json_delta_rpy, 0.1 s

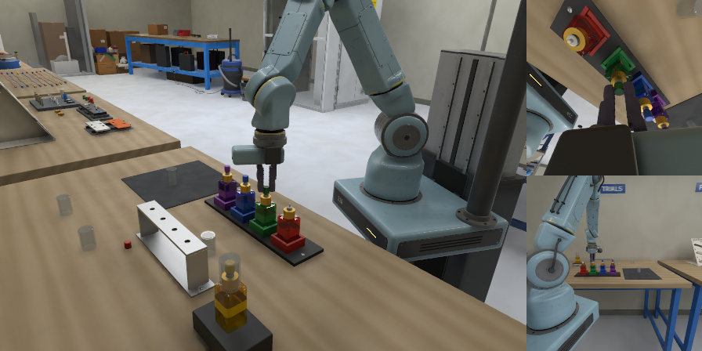R 446 127 116, 1 9 -100, 100 -9 0, 13. Base. Camera 637 818 448, -23 -89 -40, -97 24 2

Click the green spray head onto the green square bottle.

{"arm": {"position": {"x": -0.1, "y": 0.0, "z": 1.6}, "grip": 0.11}}
